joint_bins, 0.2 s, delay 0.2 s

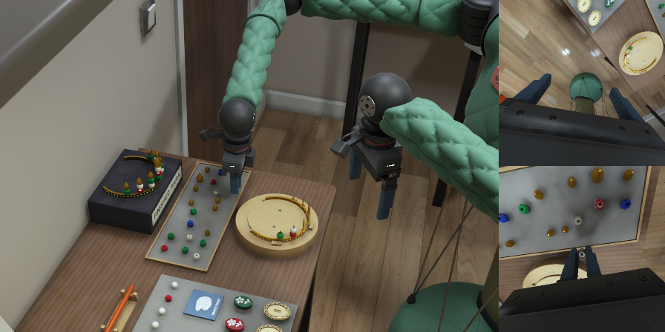R joints 83 46 -97 107 -99 80 -90, 742 -193 849, 0 0 -100, -48 -88 0, 14. L joints 99 55 -85 126 -79 97 -108, 608 205 1121, 0 0 -100, 0 -100 0, 110. Torso joints 661. Base. Camera 1145 1067 1948, -26 -74 -62, -95 31 3

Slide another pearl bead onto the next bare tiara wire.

132 119 128 136 131 132 128 23 128 128 128 128 128 128 128 255 129 128 128 128
